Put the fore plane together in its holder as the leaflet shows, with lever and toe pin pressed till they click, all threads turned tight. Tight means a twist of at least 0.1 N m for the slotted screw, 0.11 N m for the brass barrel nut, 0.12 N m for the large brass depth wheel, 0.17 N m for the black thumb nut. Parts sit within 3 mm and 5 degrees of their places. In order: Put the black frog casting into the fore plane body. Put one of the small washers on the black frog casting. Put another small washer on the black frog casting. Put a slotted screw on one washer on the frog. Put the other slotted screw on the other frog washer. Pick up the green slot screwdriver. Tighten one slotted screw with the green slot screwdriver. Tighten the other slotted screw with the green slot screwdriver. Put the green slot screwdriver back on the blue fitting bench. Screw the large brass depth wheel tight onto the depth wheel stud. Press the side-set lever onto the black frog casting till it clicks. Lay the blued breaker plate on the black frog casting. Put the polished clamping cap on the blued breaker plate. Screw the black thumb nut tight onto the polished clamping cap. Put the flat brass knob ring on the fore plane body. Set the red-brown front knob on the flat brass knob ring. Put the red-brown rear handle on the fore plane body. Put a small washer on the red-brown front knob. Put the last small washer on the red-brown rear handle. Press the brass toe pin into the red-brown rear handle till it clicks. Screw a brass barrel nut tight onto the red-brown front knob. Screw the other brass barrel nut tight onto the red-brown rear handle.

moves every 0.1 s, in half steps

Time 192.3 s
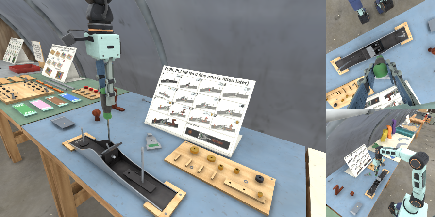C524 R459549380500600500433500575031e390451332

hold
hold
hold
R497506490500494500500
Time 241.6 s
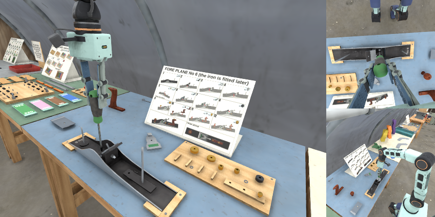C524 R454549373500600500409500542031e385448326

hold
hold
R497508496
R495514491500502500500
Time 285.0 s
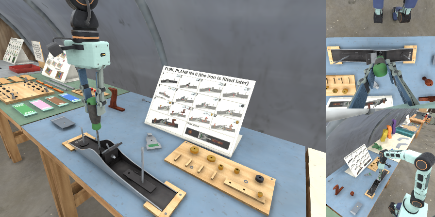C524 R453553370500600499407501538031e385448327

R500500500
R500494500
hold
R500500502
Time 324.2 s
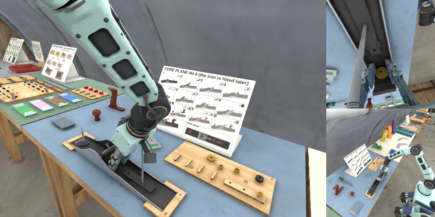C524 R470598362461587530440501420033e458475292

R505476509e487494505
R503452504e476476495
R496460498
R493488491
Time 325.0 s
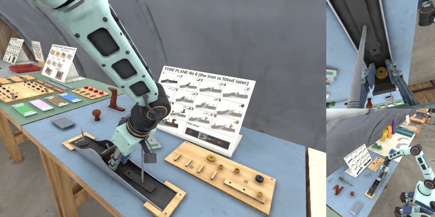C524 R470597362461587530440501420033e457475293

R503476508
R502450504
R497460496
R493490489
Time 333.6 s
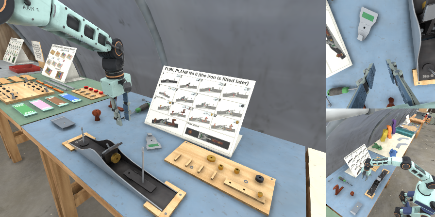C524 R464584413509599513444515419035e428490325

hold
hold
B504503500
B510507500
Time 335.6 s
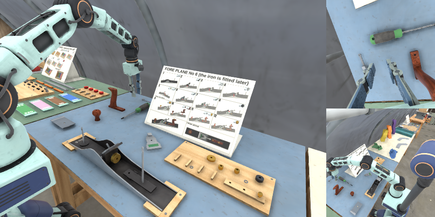C524 R466584500509599513444516419035e429490412

B525517500
B518513500
B511508500
hold
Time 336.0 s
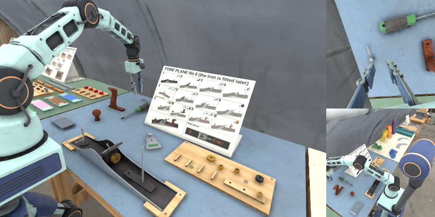C524 R466585510509599513444516419035e430490422

hold
hold
hold
hold
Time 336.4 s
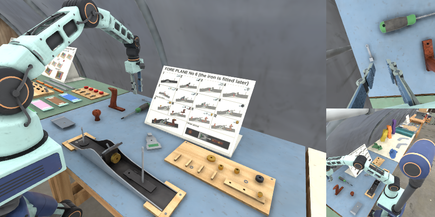C524 R466584510509599513444516419035e430490422

R512520516500498500493
R524540531500494500500
R528552538500492500500
R526548535500494500500
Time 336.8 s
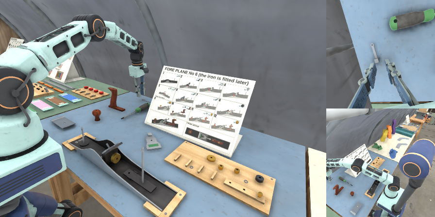C524 R471593516508599513447515416028e433501427

R519546526500496500500
R510542515
R503522506
hold
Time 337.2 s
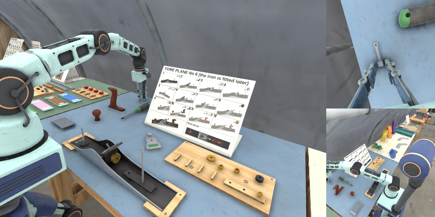C524 R473600519508599512448515416028e436513430

R500500500
hold
hold
hold
R500500500500500500472
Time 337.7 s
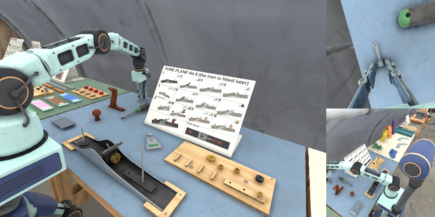C524 R473600519508599513448515416028e436513430

hold
hold
hold
hold
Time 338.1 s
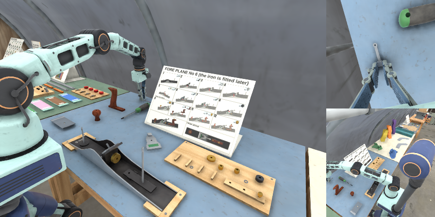C524 R473600519508599513448515416014e436513430

hold
R499486494500504500500
R498464484500512498500
R492438465498528498500
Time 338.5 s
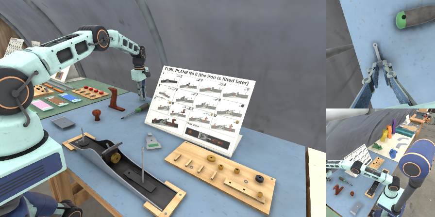C524 R473596517509599513445516418013e435508428

R487426442494548497500
R486422428495560495500
R485420422495564493500
R484426417495568491500
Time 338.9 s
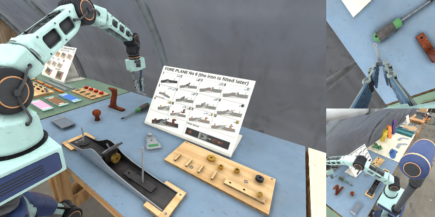C524 R470581505515599507420517442013e425486421

R482434411497574490500
R483448407499576488500
R482462401500580484500
R482478399502582482500e430460465
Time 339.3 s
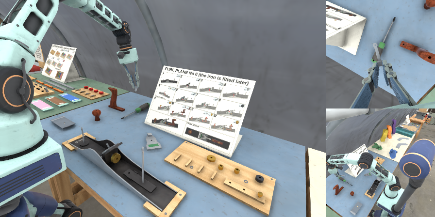C524 R467568486525597497403524493013e412471411

R482490401504582480500
R480496399507580477500
R480498399507578473500
R481500403512576471500
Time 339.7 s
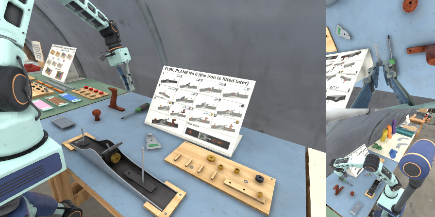C524 R462566464534593486422537550013e398464402

R482500401514578469500
R482500399514576467500
R482498401516574466500e435496474
R482498401518572464500e431502474
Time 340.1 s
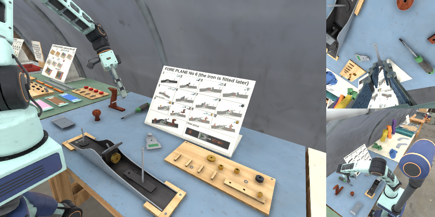C524 R458566439545585473479539590013e385461394

R479498403521570462500
R481500403521568458500
R481498403523566456500
R483498409523560458500
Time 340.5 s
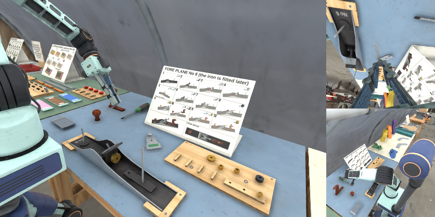C524 R454566417553577463537518591013e370463387

R486498428518548464500
R490498450513532475500
R496498479505514489500
R500498496
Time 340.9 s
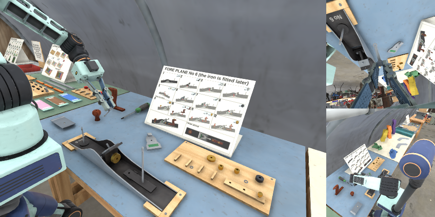C524 R452566406557571458559500580013e359467384

hold
hold
B499498500
B496494500
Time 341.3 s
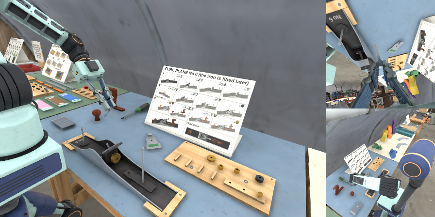C524 R452566406557571458560500580013e359467384

B492488500
R500500498 B488481500
B484476500
B482472500
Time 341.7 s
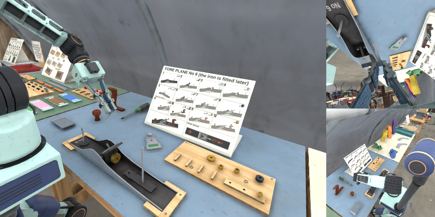C524 R455566397557571458560500580013e362467376

B480469500
B479466500
B478465500
B479466500
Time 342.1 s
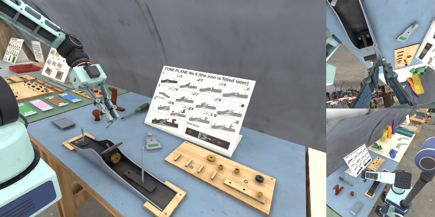C524 R460566383557571458560500580013e369467359

B481470500
B482473500
B485477500
B489482500
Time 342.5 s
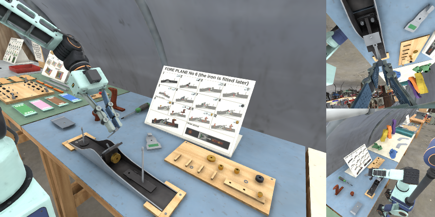C524 R466566367557571458560500580013e374467346

B493489500
B497495500
hold
hold
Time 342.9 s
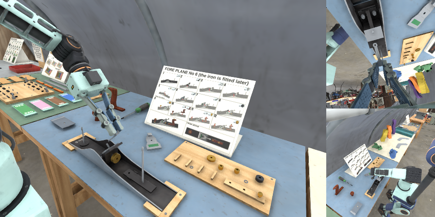C524 R468566364557571458560500580013e375467342

hold
hold
hold
R508510497496502500500
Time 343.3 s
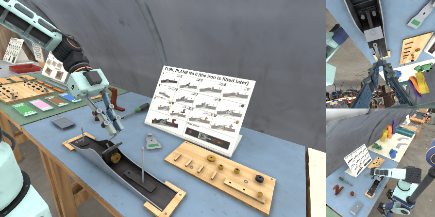C524 R468566364557571458560500580013e375467343

R515520496494504499500
R515520496
R511512495
R507508495500500500500
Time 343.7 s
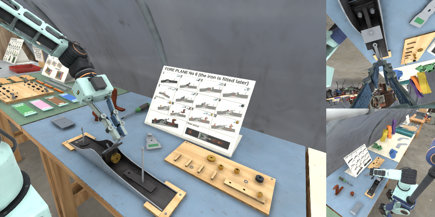C524 R471570363556569455561502579013e376470348

R505508495
R504504497
hold
hold
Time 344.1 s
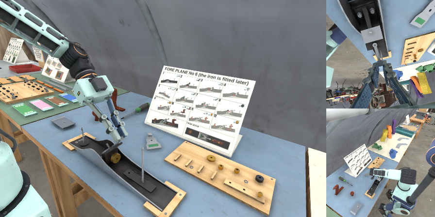C524 R471570363556569455561502579013e376471349

R500500500
hold
hold
hold
R500500500
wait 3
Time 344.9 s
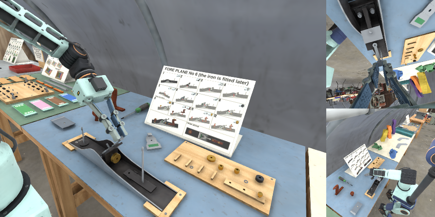C524 R471570363556569455561502579013e376471349

R500500500500500500510
R500500500500500500507
hold
hold
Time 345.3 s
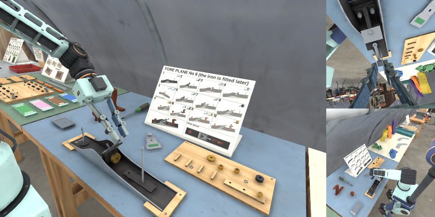C524 R471570363556569455561502579020e376471349

hold
hold
R491492507
R480486516
R467508524502498500500
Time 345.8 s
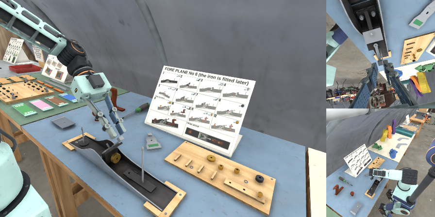C524 R468568365556569455561502579020e375470347

R460536529504498500500
R465542526504498500500
R476532519
R487518510502498502500
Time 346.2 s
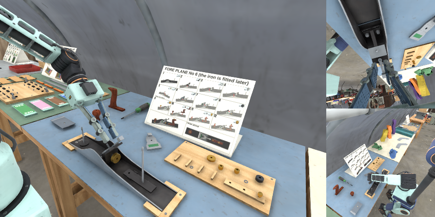C524 R461576370557570457560500580020e371475349

R496506503
hold
hold
R507508495500500500486
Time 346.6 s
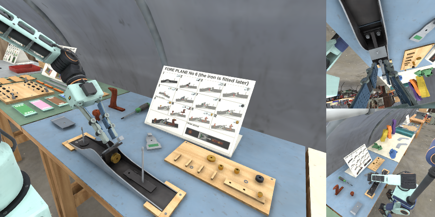C524 R461577370557571458559500580020e371475349

R513514490
R513514491
R509512495
R507510495
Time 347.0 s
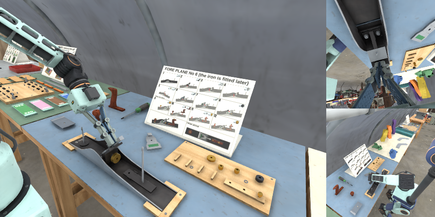C524 R463580369557571458559501580002e372476352

R507508495
R507508495
R509512491
R511514489
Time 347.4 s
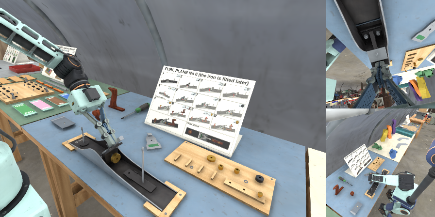C524 R463580368557571458559500581000e372476352

R514516488
R513516490
hold
hold
R500500500500500500508
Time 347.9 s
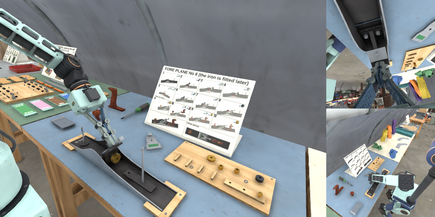C524 R464580368557571458559500581000e372476352

R485482510502500500500
R471468521503500504500
R460466529507500509500
R448482546510500513500
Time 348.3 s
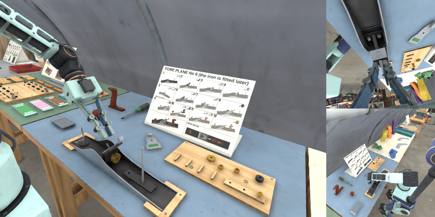C524 R457574373554575461559500581014e373472347

R432494564514500518500
R423500571514502522500
R423502569514502522500
R423502571515500522500
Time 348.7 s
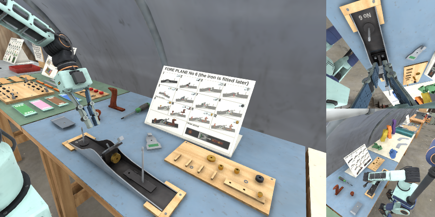C524 R440574389541586469560500580014e376468344

R419502573517500522500
R421502571517500522500
R421502573515500522500
R423504571515500522500
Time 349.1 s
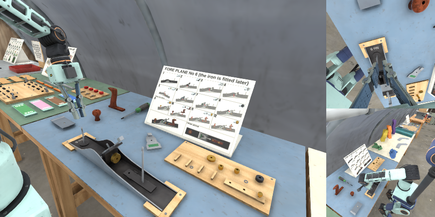C524 R422575404527594480559500581014e379466345

R423510571517500522500
R423518571517500522500
R425526568516502520500
R427534568515502522500
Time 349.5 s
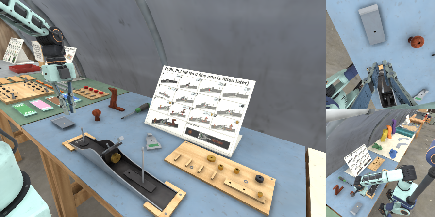C524 R405579419512599491560500580014e380468349

R432540562516500520500
R446538550514500516500
R461530536510500513500
R480516520507500509500e497508508
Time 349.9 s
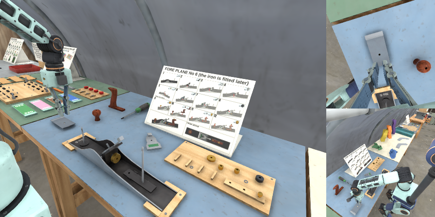C524 R394586429500600499560501580014e380472354

Re496504500
hold
hold
hold
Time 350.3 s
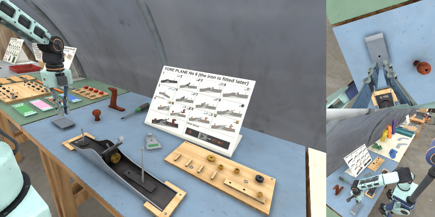C524 R394586429500600500560500580014e379473354

hold
R500510502500500500540
R498518502500500500540
R498520502500500500540
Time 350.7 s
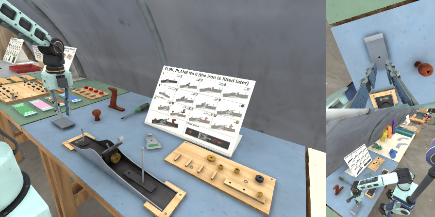C524 R394589430500600500560500580032e379473355

R496520502500500500540
R496520502500500498540
R498520502
R498520502
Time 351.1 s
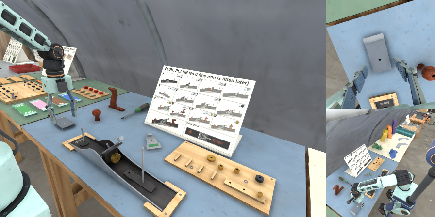C524 R393593430501600500560500580078e378476357

R498520502
R498526502
R500530500
R500520500
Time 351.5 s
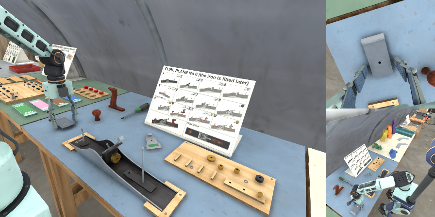C524 R393599430500600500560500580078e377479359

hold
hold
R500500500500500500460
R500500500500500500460
R500500500500500500460
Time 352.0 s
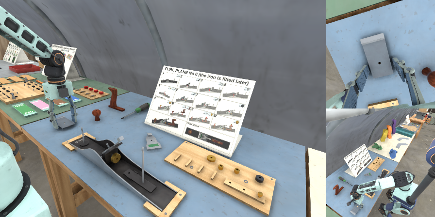C524 R393599430500600500560500580066e377479360

R500500500500500500460
R500500500500500500490
R500500500500500500490
R500496500500500500490
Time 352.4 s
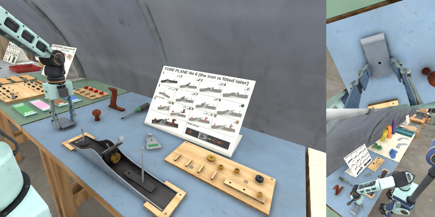C524 R393599430500600500560500580059e377479360

R500474498498500498500
R502448496495498493500
R509422491486500484500
R520412482481500476500
